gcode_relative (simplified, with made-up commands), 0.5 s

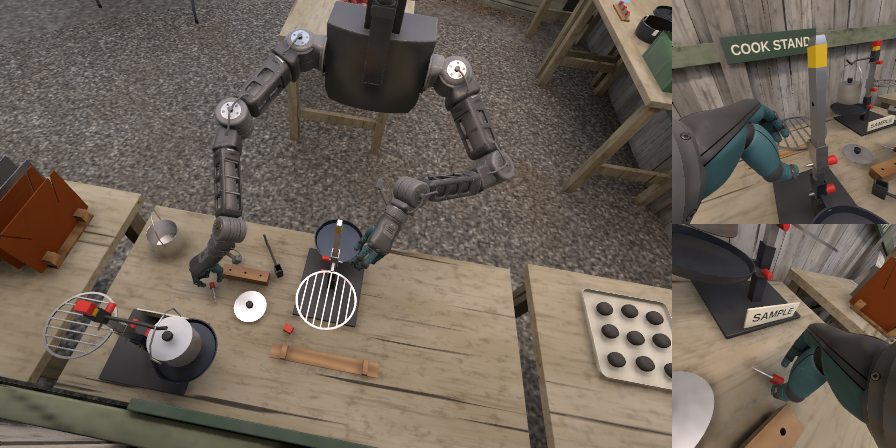R 742 -369 41, 12 7 -99, 54 -84 0, 19, tips 15 23 125, 15 71 126, 7 44 74, -10 40 66. L 652 57 243, 26 -48 -83, -96 -1 -30, 46, tips 15 -16 124, 23 -77 125, 6 -77 125, -10 -40 66. Base. Camera 1090 31 1063, -54 -5 -84, -19 98 7

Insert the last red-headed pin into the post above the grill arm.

T1 G91 G1 X-1.1 Y0.1 Z-9.1 A-0.3 B0.6 C0.0 S18.9
T2 G91 G1 X0.0 Y0.0 Z0.0 A0.0 B0.0 C0.0 S46.5
